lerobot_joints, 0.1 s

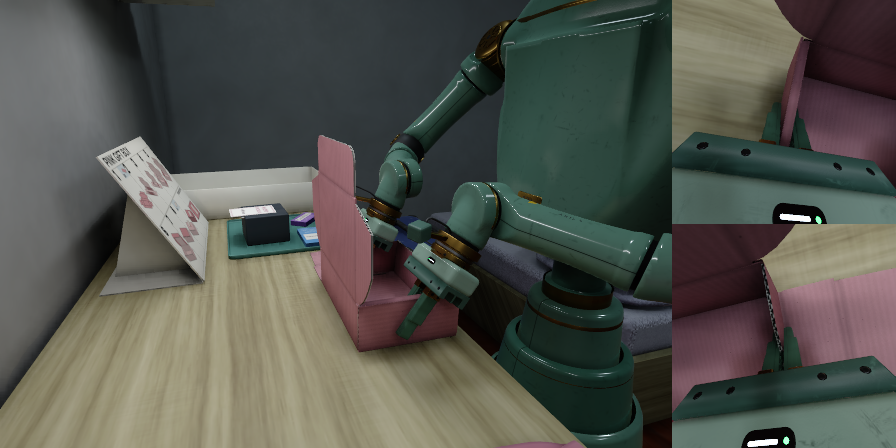R joints 39 31 -70 107 44 -95 98, 449 -125 19, 48 0 -88, 0 -100 0, 3. L joints 24 25 -55 110 30 -97 89, 445 114 30, 57 1 -82, 1 -100 0, 10. Torso joints 372. Base. Camera 672 586 355, -25 -92 -30, -97 26 -1
{"right_j1.pos": 39.0, "right_j2.pos": 31.3, "right_j3.pos": -69.7, "right_j4.pos": 106.8, "right_j5.pos": 44.1, "right_j6.pos": -94.8, "right_j7.pos": 97.9, "right_grip.pos": 2, "left_j1.pos": 24.2, "left_j2.pos": 24.8, "left_j3.pos": -55.0, "left_j4.pos": 110.0, "left_j5.pos": 29.8, "left_j6.pos": -97.2, "left_j7.pos": 88.7, "left_grip.pos": 9, "t1.pos": 372.0, "forward.pos": 0.0, "left.pos": 0.0, "turn_left.pos": 0.0}

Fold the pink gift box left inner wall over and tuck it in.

{"right_j1.pos": 38.7, "right_j2.pos": 31.4, "right_j3.pos": -70.1, "right_j4.pos": 106.5, "right_j5.pos": 43.8, "right_j6.pos": -93.4, "right_j7.pos": 97.2, "right_grip.pos": 0, "left_j1.pos": 24.1, "left_j2.pos": 24.6, "left_j3.pos": -55.6, "left_j4.pos": 108.0, "left_j5.pos": 28.3, "left_j6.pos": -95.0, "left_j7.pos": 88.6, "left_grip.pos": 7, "t1.pos": 371.1, "forward.pos": 0.0, "left.pos": 0.0, "turn_left.pos": 0.0}
